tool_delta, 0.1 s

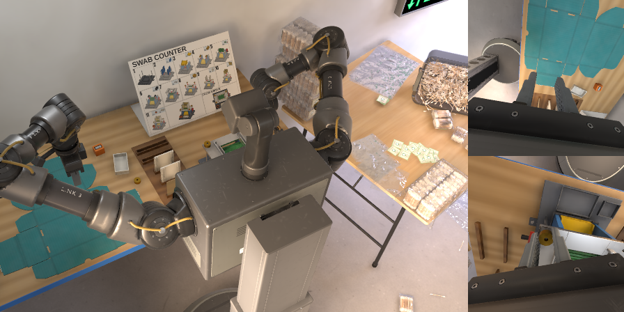R 164 1428 1245, 0 100 0, -56 0 -83, 22. L -393 1245 939, 0 100 0, -46 0 89, 32. Base. Camera 1557, 4 77 64, 100 -5 0

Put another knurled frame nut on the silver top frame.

R500500501500500498478 L500501500 B500500500
